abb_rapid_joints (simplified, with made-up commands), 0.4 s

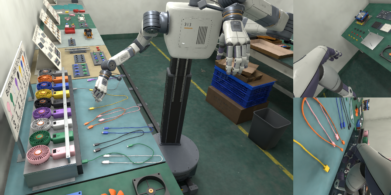R joints -53 5 48 120 61 -33 -82, 186 -546 63, 20 -61 -77, 95 31 0, 14, tips 17 26 107, 17 68 108, 6 43 74, -10 40 66, -21 39 60. L joints 104 12 -74 81 66 -97 64, 607 -15 498, 0 0 -100, -100 0 0, 96, tips 15 12 123, 21 -106 124, 4 -106 125, -13 -107 122, -28 -104 102. Torso joints 792. Base. Camera 1285 -321 791, -84 6 -54, 4 100 5
T_ROB_R: MoveAbsJ [-53.1,5.3,48.2,119.9,61.1,-33.4,-81.6], v10, fine, tool0;
T_ROB_R: g_MoveTo 14.1;
T_ROB_R: Set_thumb [16.8,26.4,106.7];
T_ROB_R: Set_index [17.2,67.8,108.0];
T_ROB_R: Set_middle [6.0,43.2,74.4];
T_ROB_R: Set_ring [-9.8,40.1,65.9];
T_ROB_R: Set_little [-21.5,39.1,60.1];
T_ROB_L: MoveAbsJ [103.6,12.3,-73.8,81.2,65.7,-96.5,64.3], v10, fine, tool0;
T_ROB_L: g_MoveTo 96.0;
T_ROB_L: Set_thumb [15.1,12.0,123.1];
T_ROB_L: Set_index [21.1,-105.7,124.2];
T_ROB_L: Set_middle [4.0,-106.2,125.3];
T_ROB_L: Set_ring [-12.5,-106.9,121.6];
T_ROB_L: Set_little [-28.1,-104.4,102.2];
Set_torso [792.2];
Set_base [0.0,0.0,0.0];

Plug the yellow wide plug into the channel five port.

T_ROB_R: MoveAbsJ [-51.3,11.5,42.7,107.1,72.9,-27.4,-93.8], v150, fine, tool0;
T_ROB_R: Set_thumb [16.7,26.3,106.8];
T_ROB_R: Set_index [16.6,67.7,108.2];
T_ROB_R: Set_middle [6.0,43.2,74.5];
T_ROB_R: Set_ring [-9.9,40.1,65.7];
T_ROB_R: Set_little [-21.1,39.2,60.4];
T_ROB_L: MoveAbsJ [103.6,12.4,-73.8,81.3,65.7,-96.5,64.2], v10, fine, tool0;
Set_base [0.0,0.1,0.0];
